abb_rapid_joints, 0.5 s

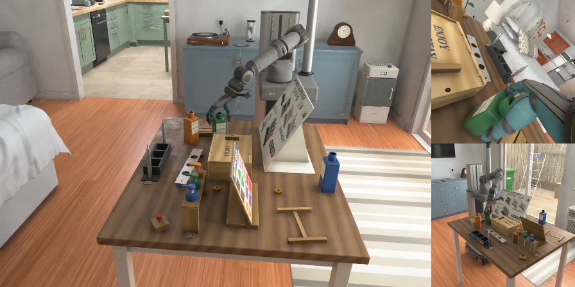R joints -16 62 -59 90 48 25 15, 526 -300 108, 0 0 -100, 41 -91 0, 74, tips 13 -4 105, 18 82 105, 3 82 105. Torso joints 577. Base. Camera 1919 -211 692, -89 -7 -44, -8 100 1
MoveAbsJ [-16.0,62.5,-58.9,90.2,47.8,25.2,15.3], vmax, fine, tool0;
g_MoveTo 73.9;
Set_thumb [12.5,-4.2,104.5];
Set_index [17.6,82.4,105.5];
Set_middle [3.3,82.3,105.3];
Set_torso [576.9];
Set_base [0.0,0.0,0.0];

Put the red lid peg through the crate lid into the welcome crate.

MoveAbsJ [-18.5,58.3,-63.5,90.3,44.3,30.2,16.2], vmax, fine, tool0;
g_MoveTo 73.5;
Set_thumb [12.6,-4.1,104.5];
Set_index [17.5,81.9,105.4];
Set_middle [3.4,81.8,105.2];
Set_base [0.1,-0.2,0.0];
